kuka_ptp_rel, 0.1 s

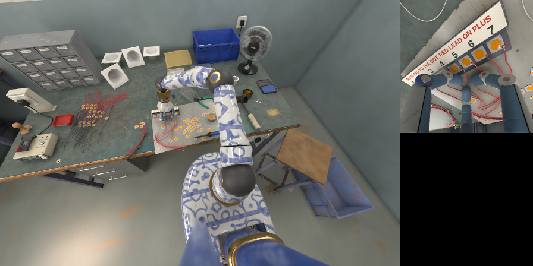R joints 10 67 55 80 -47 60 -153, 550 238 769, -10 14 -98, -92 -39 4, 14, tips 0 -15 132, 13 7 132, -13 7 133. Torso joints 474. Base. Camera 4 137 1480, 48 -11 -87, -22 -98 0

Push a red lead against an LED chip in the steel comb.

PTP_REL {A1 0.04, A2 -0.17, A3 0.10, A4 0.01, A5 0.11, A6 0.16, A7 -0.02}
GRIP(13.7)
